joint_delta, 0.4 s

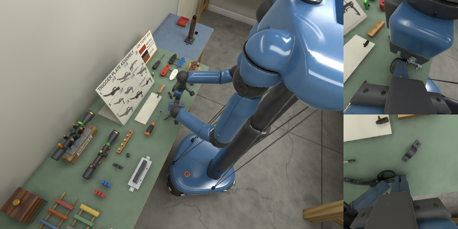R joints -21 -7 89 0 -83 19, 362 -106 38, 0 0 -100, 4 -100 0, 5. L joints -28 -10 79 48 -43 -73, 358 -58 41, 23 -69 -69, -95 -30 -1, 0. Torso joints 840. Base. Camera 185 736 1150, 12 -54 -84, -91 -39 12

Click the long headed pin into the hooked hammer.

R499502499501498501515 L499502492497501501501 B500500500
